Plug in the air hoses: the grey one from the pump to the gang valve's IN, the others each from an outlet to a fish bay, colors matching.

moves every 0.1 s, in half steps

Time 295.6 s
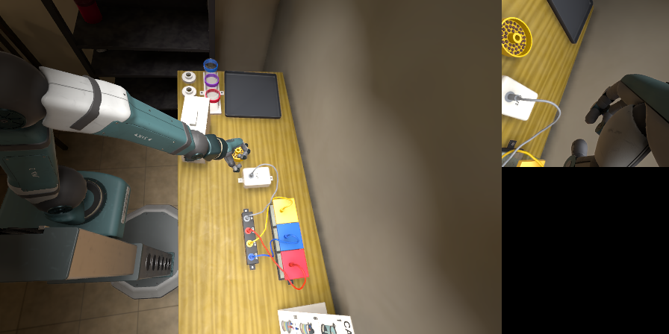C565 R524683332554576464545510589014t517527606i517568608m506544574e431571305

done
